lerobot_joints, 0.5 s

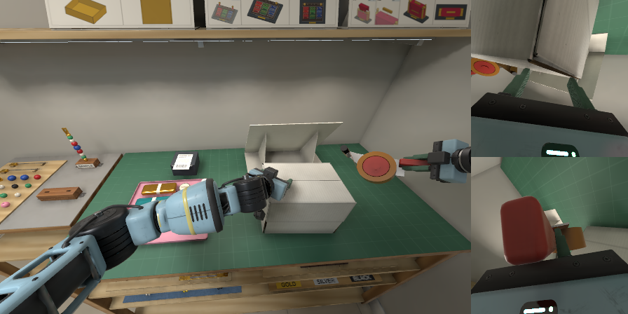R joints 63 84 -50 82 101 -43 -86, 536 -603 252, 71 13 -69, -69 30 -66, 22. L joints 76 4 -80 89 13 -53 57, 543 -171 208, 69 -56 -45, 63 78 -1, 76. Torso joints 490. Base. Camera 135 -5 625, 78 -4 -62, -6 -100 0
{"right_j1.pos": 62.7, "right_j2.pos": 83.8, "right_j3.pos": -50.2, "right_j4.pos": 81.7, "right_j5.pos": 100.7, "right_j6.pos": -43.3, "right_j7.pos": -85.6, "right_grip.pos": 20, "left_j1.pos": 76.1, "left_j2.pos": 3.8, "left_j3.pos": -79.8, "left_j4.pos": 88.9, "left_j5.pos": 13.2, "left_j6.pos": -52.5, "left_j7.pos": 56.8, "left_grip.pos": 69, "t1.pos": 489.9, "forward.pos": 0.0, "left.pos": 0.0, "turn_left.pos": 0.0}

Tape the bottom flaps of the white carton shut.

{"right_j1.pos": 67.5, "right_j2.pos": 84.0, "right_j3.pos": -46.4, "right_j4.pos": 85.3, "right_j5.pos": 96.0, "right_j6.pos": -52.6, "right_j7.pos": -100.2, "right_grip.pos": 0, "left_j1.pos": 75.9, "left_j2.pos": 3.7, "left_j3.pos": -80.0, "left_j4.pos": 88.2, "left_j5.pos": 14.2, "left_j6.pos": -52.4, "left_j7.pos": 56.7, "left_grip.pos": 69, "t1.pos": 489.5, "forward.pos": 0.0, "left.pos": 0.2, "turn_left.pos": 0.0}
